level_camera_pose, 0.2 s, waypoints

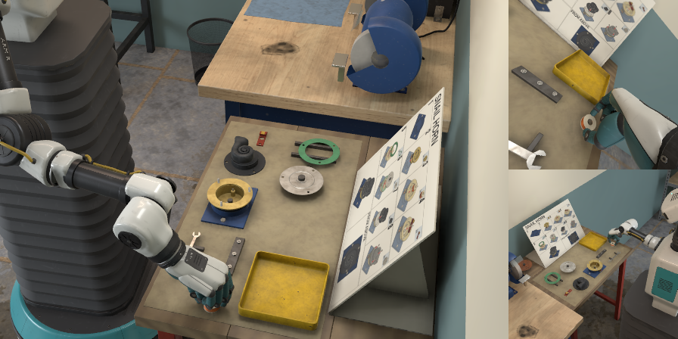R -82 989 777, 5 100 -2, 98 -5 -20, 16, tips 15 25 124, 15 68 125, 7 43 70, -10 40 62, -21 39 56. Base. Camera 1010, 0 65 76, 100 0 0
R480747444505600498598495480016t500500500i500500500m500500500r500500500l500500500 B500500500

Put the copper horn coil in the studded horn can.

R480740444505600498598494480000t500507499i501492498m500500496r500501496l500501497
